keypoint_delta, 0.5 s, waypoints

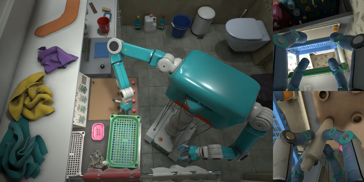R -58 1209 394, -6 96 -26, 84 19 51, 21, tips 0 -17 123, 17 0 124, 0 18 123, -17 0 124. L 287 1120 98, -65 76 1, 39 34 -85, 50, tips 0 32 123, 32 0 123, 0 -32 123, -32 0 123. Base. Camera 1316, 1 91 42, 100 -1 0

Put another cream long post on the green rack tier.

R501507501515504509483497490t500512494i482500491m500483491r518500491 L500500500502500496499497504t500500500i500500500m500499500r501500500 B500500500
